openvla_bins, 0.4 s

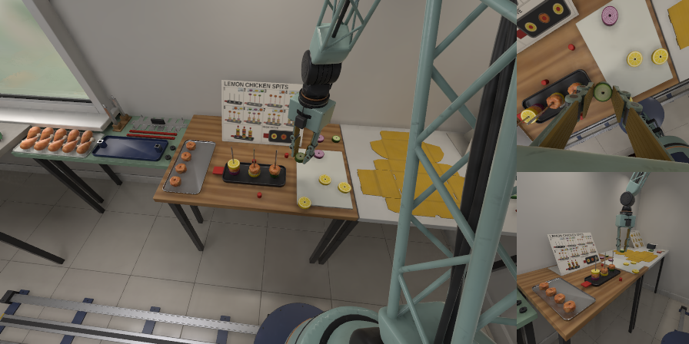R 167 -70 832, 1 62 78, 74 52 -42, 41. Camera 787, 0 -63 -78

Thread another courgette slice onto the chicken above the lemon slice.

67 98 110 128 128 128 54
